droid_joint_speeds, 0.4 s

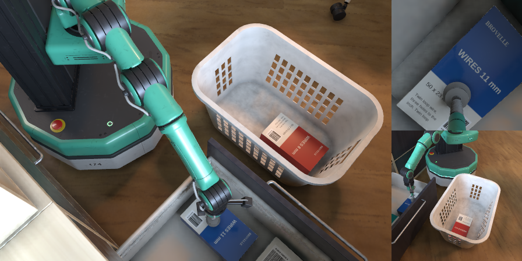R joints 55 88 8 29 0 53 -60, 400 -491 145, 2 -2 -100, 8 -100 2, 40. Torso joints 174. Camera 346 -731 1302, 1 43 -90, 100 -3 -1

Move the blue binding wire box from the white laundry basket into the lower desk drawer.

[-0.01, -0.55, 0.20, 0.37, -0.02, -0.03, 0.02, 0.00, 0.000]
